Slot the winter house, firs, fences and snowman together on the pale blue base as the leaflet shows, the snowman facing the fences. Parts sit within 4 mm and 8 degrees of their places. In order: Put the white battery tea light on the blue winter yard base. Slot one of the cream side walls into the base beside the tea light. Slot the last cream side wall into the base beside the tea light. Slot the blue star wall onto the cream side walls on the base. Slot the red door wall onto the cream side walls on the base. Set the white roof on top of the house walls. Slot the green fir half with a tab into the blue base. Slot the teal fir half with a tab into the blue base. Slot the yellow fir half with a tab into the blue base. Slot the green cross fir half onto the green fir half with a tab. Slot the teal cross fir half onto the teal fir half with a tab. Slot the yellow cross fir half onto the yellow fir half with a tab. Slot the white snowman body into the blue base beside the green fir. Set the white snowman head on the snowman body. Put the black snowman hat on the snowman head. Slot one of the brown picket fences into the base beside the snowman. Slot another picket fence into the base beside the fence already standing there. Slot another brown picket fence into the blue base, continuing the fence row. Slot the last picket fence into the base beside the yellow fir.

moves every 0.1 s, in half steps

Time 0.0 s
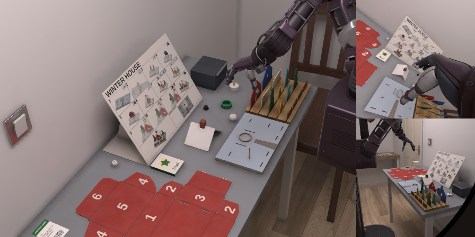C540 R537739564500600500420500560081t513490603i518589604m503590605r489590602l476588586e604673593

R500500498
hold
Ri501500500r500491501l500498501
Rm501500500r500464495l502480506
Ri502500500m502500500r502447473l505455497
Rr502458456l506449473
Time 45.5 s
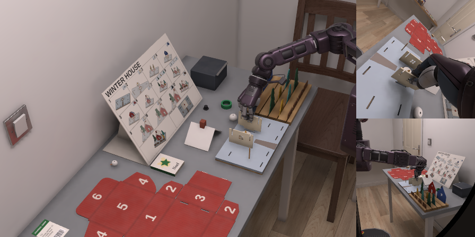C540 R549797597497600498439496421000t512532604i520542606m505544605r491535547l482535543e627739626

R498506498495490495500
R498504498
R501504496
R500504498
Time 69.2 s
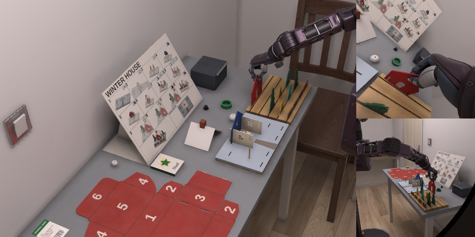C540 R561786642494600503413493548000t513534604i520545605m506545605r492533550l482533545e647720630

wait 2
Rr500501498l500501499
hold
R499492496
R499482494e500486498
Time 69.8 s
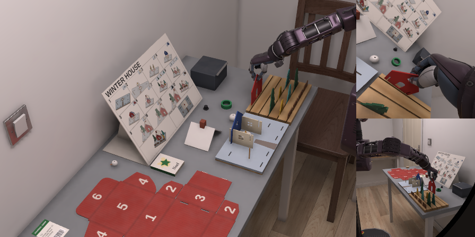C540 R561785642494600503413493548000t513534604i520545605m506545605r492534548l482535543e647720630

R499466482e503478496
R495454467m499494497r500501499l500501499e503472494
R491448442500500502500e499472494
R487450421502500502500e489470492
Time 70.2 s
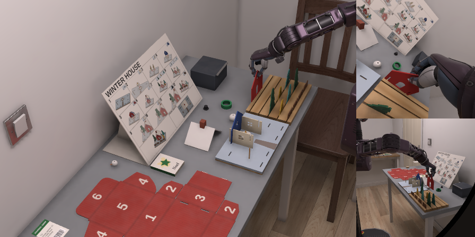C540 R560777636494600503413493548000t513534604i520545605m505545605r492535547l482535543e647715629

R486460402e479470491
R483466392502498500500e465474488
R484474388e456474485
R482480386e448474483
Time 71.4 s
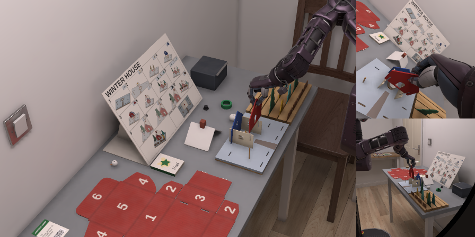C540 R552771585491599505412490547000t513534604i520545605m505545605r492535547l482536542e620707619

R500514498
Re498498498
hold
hold
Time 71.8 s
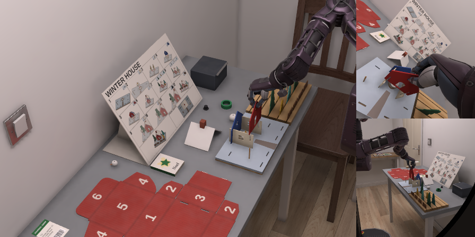C540 R552773585491599505412490547000t513534604i520545605m505545605r492535547l482536542e620707619

hold
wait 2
R499502496500498500500t502510496r499501500
R499502496498496500500
R499504496
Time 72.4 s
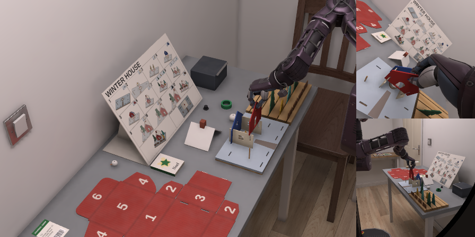C540 R552774585491600504411490545000t513534604i520545605m505545605r491536547l481536542e620708619

R500504498
R500506498
R500506498
R499508496
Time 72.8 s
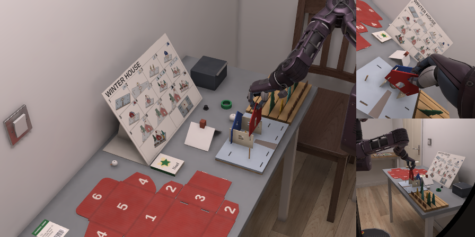C540 R552775585492600504411491545000t513534604i520545605m505545605r491536547l481536542e620709619

R499510496
R500516498
R500520498
R500522498
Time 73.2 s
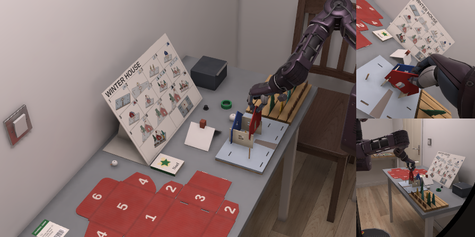C540 R552778585491600504411490545000t513534604i520545605m505545605r491536547l481536542e619711620

R498518498
R500514498
R500508498
R500506498t500510497i498494498m500495498
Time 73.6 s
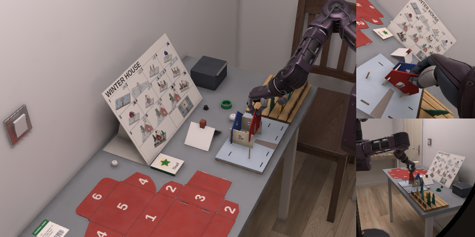C540 R552781585492600504411491545000t513534604i520545605m505545605r491536547l481536542e618714620

R499504496
R499504496
R500504498
R500506498
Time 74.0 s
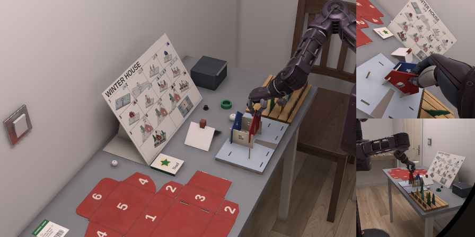C540 R552782585492600504411490545000t513533604i519545605m505545605r491536547l481536542e618714620

R500508498
hold
hold
hold
R499502496
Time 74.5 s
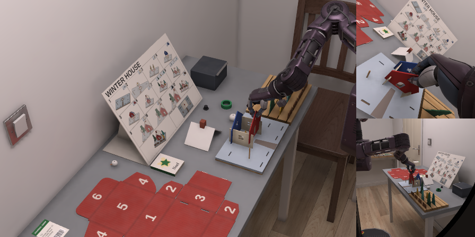C540 R552783585492600504411490545000t513533604i519545605m505545605r491536547l481536542e617715620

R499508496
R500516498e492506497
R500520498
R500522498
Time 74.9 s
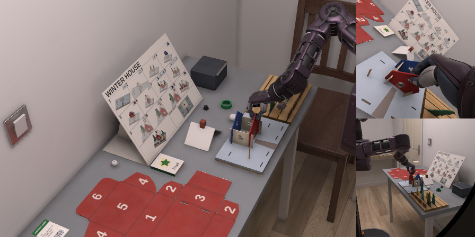C540 R552787585492600504411491545000t513533604i519545605m505545605r491536547l481536542e616717620

R500520498
R500514498
R500510498
hold
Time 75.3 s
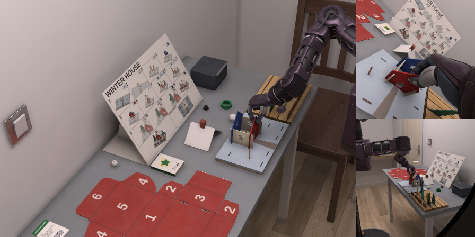C540 R552789585491600504411490545000t513534604i519545605m505545605r491536547l481536542e616719620

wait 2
Rt501505498i500498499m500497499
Rt499500500i500499500m500499500
Rt500498500i500502500m500502500
Rt500496500i500504500m500504500
Rt500494500i500507500m500508500r500500501l500500501
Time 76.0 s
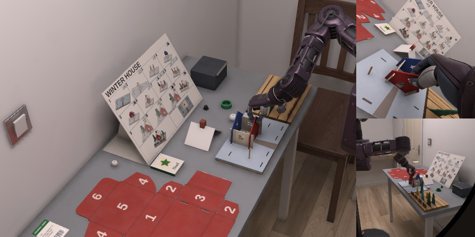C540 R552790585492600504411491545005t513530604i519548605m506548605r491536547l481536543e616720620

Rr501497503l501498503
Rm500504500r500498505l501497504
Rr500499503l500499503
R499496496r500500502l500500502
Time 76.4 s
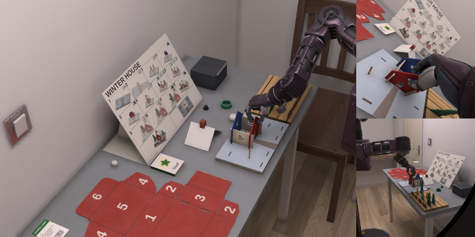C540 R552790585492600504411491545014t513526604i519553605m506553605r491534551l482533546e616720620

R498490498r500500502l500500501
R498478498t500492500i500508500m500508500l500500501
R500462498r500500502l500500501
R494448499r500500502l500500501
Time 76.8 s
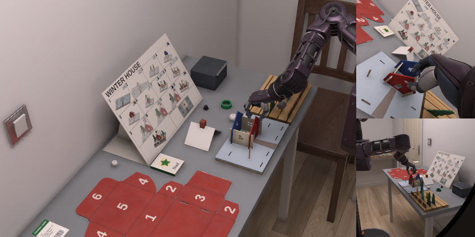C540 R552784585491600504411490545028t512520605i519559605m506560605r492534553l481533548e617717620

R484440501l501500501e506454489
R463444506r500500502l501500501
R440456510500502500500
R416476517l500500501
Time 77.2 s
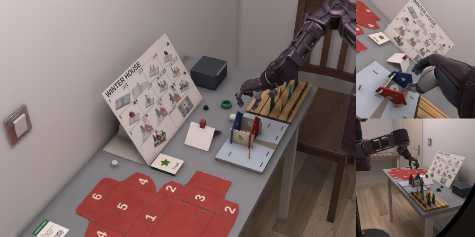C540 R543774587492600504412491546030t512518604i520561605m506561605r492534555l482533549e616709618

R399496520500502498500
R391512523500502498500e437520463
R387518524498502498500e432528456
R393528523l500499501e434540457
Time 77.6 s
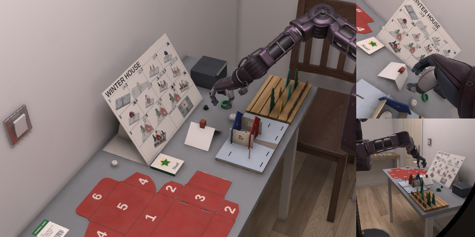C540 R521776592494600503412493547030t512518604i520561605m506561605r492534556l482533550e604713611

R406538519500502500500
R429552515
R456562509
R479558505
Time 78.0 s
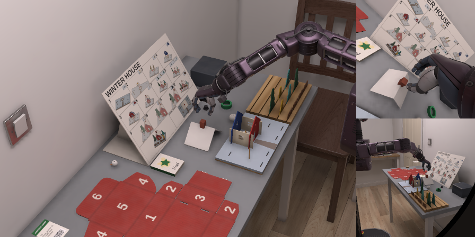C540 R508787595495600503412494548030t512518604i520561605m506561605r492534556l482532550e594723603

R494544499
R500526498
hold
R500504498
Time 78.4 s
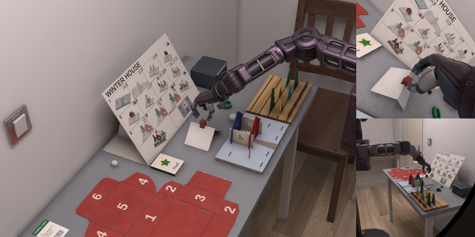C540 R508791595494600503412493548030t512518604i520561605m506561605r492534556l482532550e593728602

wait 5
R502498498
hold
hold
hold
R502504498
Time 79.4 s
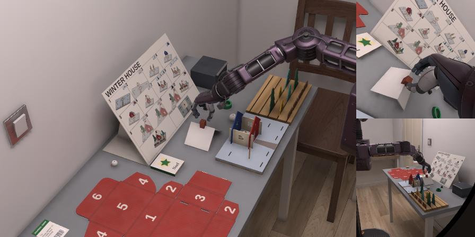C540 R508792595494600503412493548030t512518604i520561605m506561605r492534556l482532550e593728603

R502512500
R502522500
R500528498
R501524496
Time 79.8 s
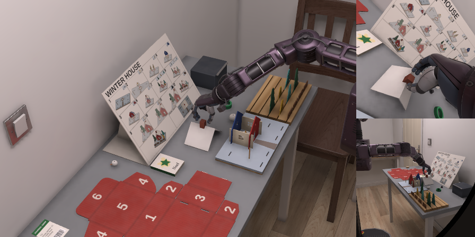C540 R508795596494600503412493548030t512518604i520561605m506561605r492534556l482532550e593731602

R501516496e500520502
hold
hold
hold
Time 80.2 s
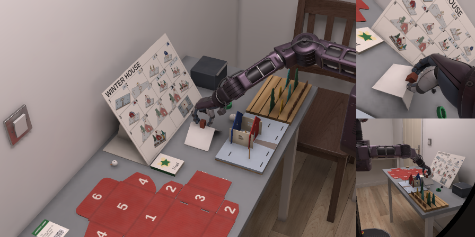C540 R508798595494600503412493548030t512518604i520561605m506561605r492534556l482532550e593733603

Rt500505500i500495500m500495500
hold
Rt500505500i500495500m500494500
Rm500498500
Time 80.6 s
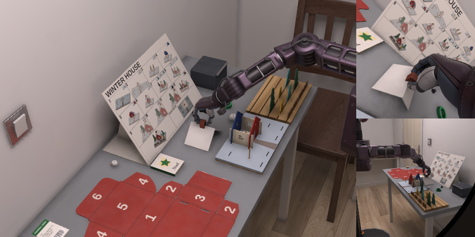C540 R508798595494600503412493548021t513523604i520556605m506556605r492534556l482532550e593733603

Rt501510497i500495499m499495498r500500499l501500499
Rt500502500i500498500m500498500r500500499l501500500
Rt501510497i500495498m500494498l500501499
Rt502519493i499490497m500490496r500500498l500500498
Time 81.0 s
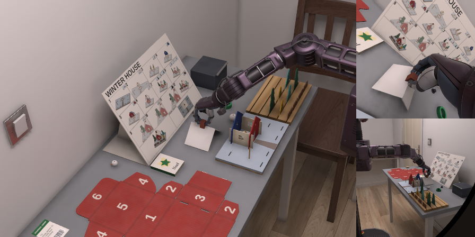C540 R508798595494600503412493548014t513526604i520553605m506553605r492534555l482533549e593733603

Rt502523491i498489496m499489495r500500497
Rt502520493i498490497m499490496l501500498
Rt502518493r500500498l501501498
R500496498t501516494i499491497m500491496r500500498
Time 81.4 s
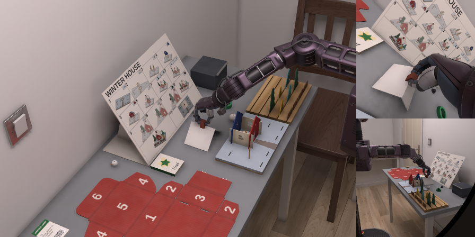C540 R508798595494600503412493548013t513527604i519553605m505553605r492534552l483533547e593733603

R500492498t501513496i500493498m500493497r500500498l500500498
R500482498t501510497i500494499m499494498r500500498l500500498
R500476498t501509497i500495499m499495498r500500498
R500476498t500507498i499496499m499496499r500501498l500500498
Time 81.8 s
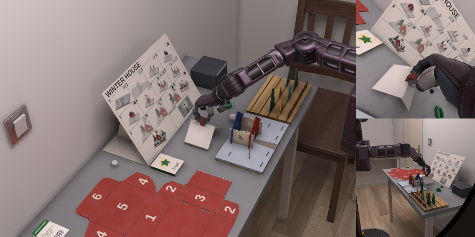C540 R508794595494600503413493548014t513526604i520553605m505553605r492534549l482533545e593732603

R500482498t500505499i499497499m500497499l500501499
Rt500504499i500498499
Rm500498499r500501500
Rl500500501
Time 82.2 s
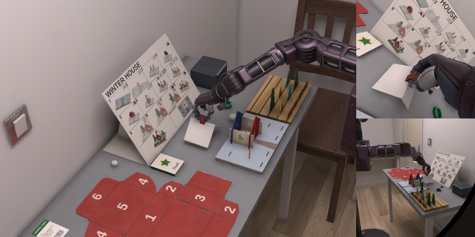C540 R508793595494600503412493548015t513525604i520553605m505553605r492535548l482534544e593730603

R502498498t500506498
Rt501508498i499497499m500496499
Rt501509497i499496499r499501499l500501499
R500494498t501511497i499495499m500494498
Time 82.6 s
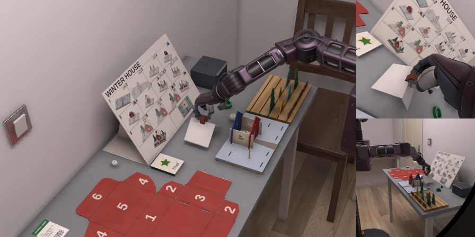C540 R508793595494600503412493548014t513526604i520553605m505553605r491536548l482535544e593730603

R500488498
R500474498i499494498r500500499l500500499
R500458498t501509498
R505436497t501508498i500496499m500495498
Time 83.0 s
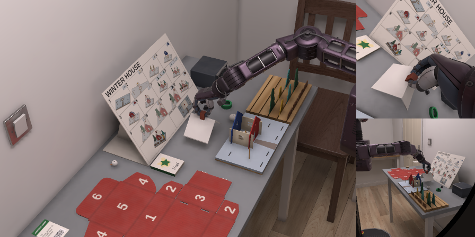C540 R508786595494600503413493548014t513526604i519552605m506552605r491536547l481535543e594728604

R513420496t501507498m500496498
R527412494t500507498i500498500m500497499e524440516
R544418491500500498500t500506498m499498499r500500501l501500501e535438522
R563434486498500498500t500505499e544444528
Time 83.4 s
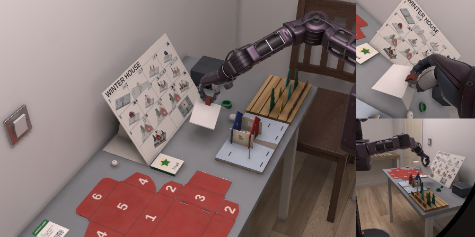C540 R515770594494600503412493548015t513526604i520553605m505553605r491536548l482535543e599717607

R582456485498500498500t500504499i499498499r500500502l501499502e555456535
R596478483e561466538
R602496482r500499502e563476539
R598514482499500496500t500507498i500497499m500497499
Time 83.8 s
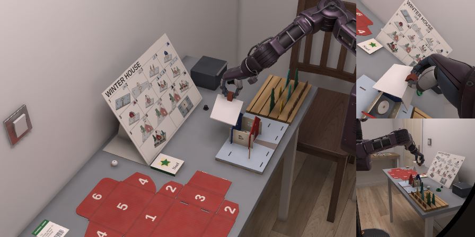C540 R534766591494600503412494548015t513525604i519553605m505553605r492535550l482534545e611709614

R582528483t501509498i500496499m500496499r500500499l500500499
R559542487t501510497
R534552491i499495499m500495498r500501498
R515548494t500508498l500501499
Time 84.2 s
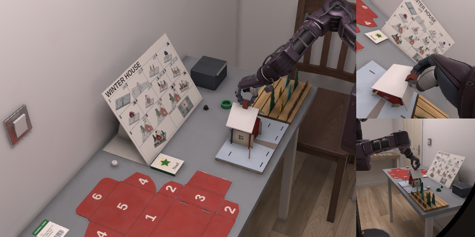C540 R544775589496600502412495548014t513526604i520553605m505553605r492535548l482534544e617712619

R505538497t500507498i499496499m500496498r500501499
R500522498t500506499
Rt500505499i500497499m500497499
Ri500498499r500500501l501500501
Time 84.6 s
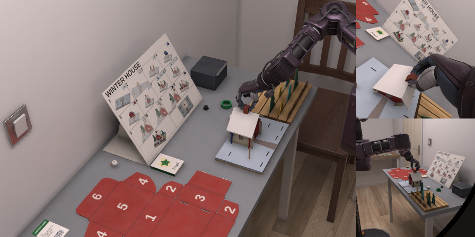C540 R545779590496600502412496548015t512525604i519552605m505552605r492536548l482535543e616716620

Rt500505499m500498500r500499501l501499501
Rt500504499i500499500r500499502
Rl500499501
Rt500503499m500498499r500500502l500500502
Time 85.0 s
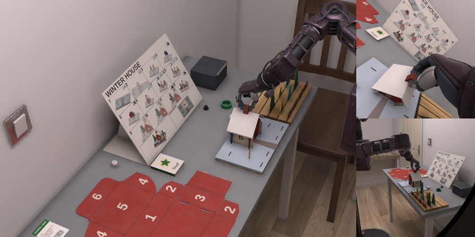C540 R545779589496600502412496548015t512525604i520553605m505553606r492535550l482534545e616716620

Rl500500502
Rt500502499m500499499r500499502
Ri500499500l500499501
Rt501505499m500498499
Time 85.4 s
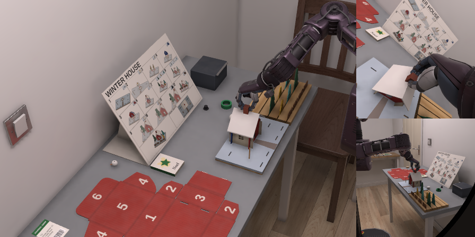C540 R545779589496600502412496548016t512525604i520553606m505553605r492534552l482533547e616716620

Rt501509498i500497499m500496499
Rt501511497i499495498m500495498r500501498l501501498
Rt501509497r500500498
Rt500508498r500500498
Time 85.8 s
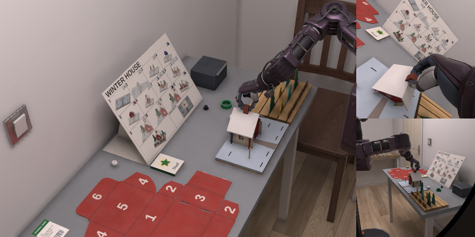C540 R545779589496600502412496548014t513526604i519553605m506553605r492534550l482534545e616716620

Ri500496499r500500498l500500498
Rt501510498
Rr500501498
Rt501509498l500501499
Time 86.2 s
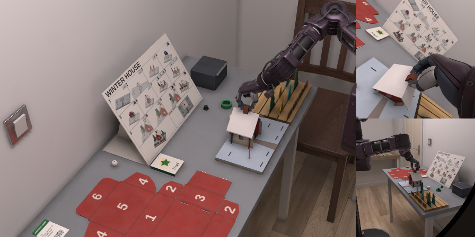C540 R545779589496600502412496548014t513526604i520553605m506553605r492535548l482534544e616716620

R501502496t500506498i499497499m499497499
R501506496500498502500t500504499r499500500l500500501
R501510496t500503499i500498500m500498500r500500502
Ri500499500r500500503l500499502
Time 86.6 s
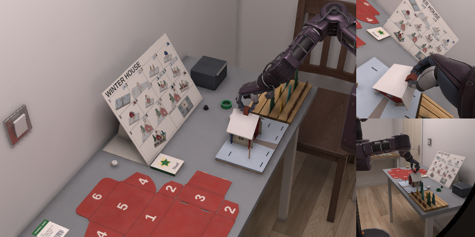C540 R545780589495600502412495547015t513525604i520553605m505553605r492535549l482534544e617717620

R500504498l501499502e498496498
R500504498t500503499m500498499r500499502l501499502
Rt500502499m500499499r500499502
Rt500502500l500500502
Rt500505499m500498499
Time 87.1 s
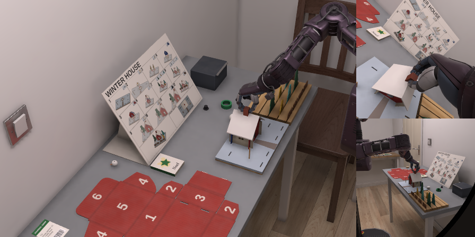C540 R545781589495600502412495547016t513525604i520553605m506553605r492534552l482533547e616716620

Rt501509498i500496499m499496499l500501500
Rr500500498l500500498
Rt501506498i500497499m500497499l500500499
Rt500502500i499499500m500499500r500500499
Rt500498500i500501500m501501500r500500501l500500501
Rt500496500i500504500m500504500
Rt500495500i500506500m500506500r500500501
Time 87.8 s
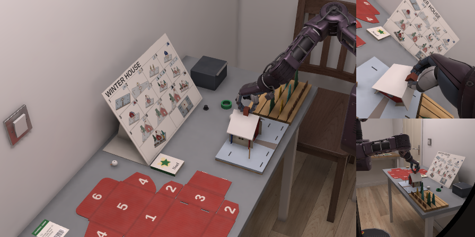C540 R545781589495600502412495547020t513523604i520555605m506555605r492534552l482533547e616716620

Rt500494500i500507500m500507500r500500502l500500501
Rt500496500i500504500
Rm500502500r500500502l500500501
R499498496r500500502l500500501
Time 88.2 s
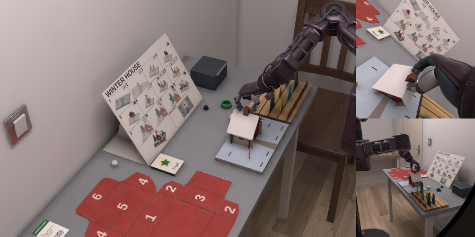C540 R545781589495600502412495547030t513518604i520560605m506561605r492534554l482533548e616716620

R499492496l500500501
R500484498t500505500i500495500m500495500l501499502
R502472498r500500501
R504460503i500495500m500495500
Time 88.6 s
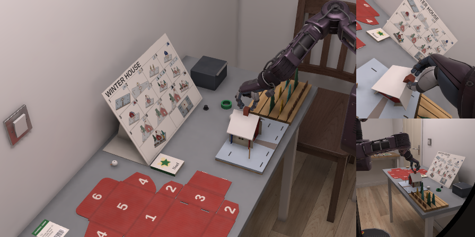C540 R545777589495600502412495547022t513522604i520556605m506556605r492534555l482532550e617715620

R512452514t500504500i500496500m500496500
R523450530t500504499i500497499m500498499
R539460549500500502500t501516495i499491498m499492497r500500498l500501499e567476521
R552474567t500504499i499497499m500497499r500500499l500501500
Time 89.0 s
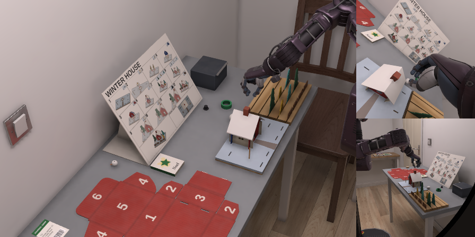C540 R551768597494600502412494547005t513532602i520549604m505550604r492534555l482533549e626710622

R562492579t501512496i499493498m500493498r500500498l500501498
R565502586502502500500t500497501i500501500m500501500r500500501l500500501
R565514586t499493503i501504502m500504502e600520521
R565522586i501506502e597524514
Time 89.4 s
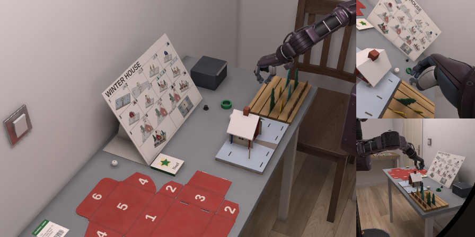C540 R564769615494600502412494548009t513530604i520550605m505551605r492534555l482533550e646712628

R558532576502500500500e582526507
R552542567e570534505
R535552544e544536505
R520554526
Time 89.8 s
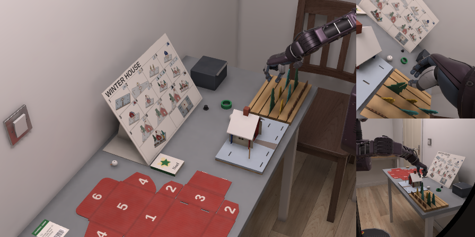C540 R573779627494600503412493548014t512526605i520553605m505553605r492534555l482533550e660719629

R507544509
R500530500
R499516496
hold
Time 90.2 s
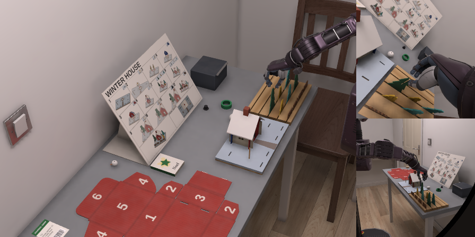C540 R574784628494600503413493548014t512526605i520553605m505553605r492534555l482533550e660722630

hold
R500498498
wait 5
R498500498
hold
hold
R498498498
hold
hold
R500504498
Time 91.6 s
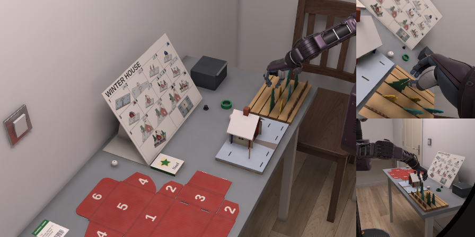C540 R574784628494600503413493548014t512526605i520553605m505553605r492534555l482533550e660723630

R500512498
R500524498
R498530498
R498532498
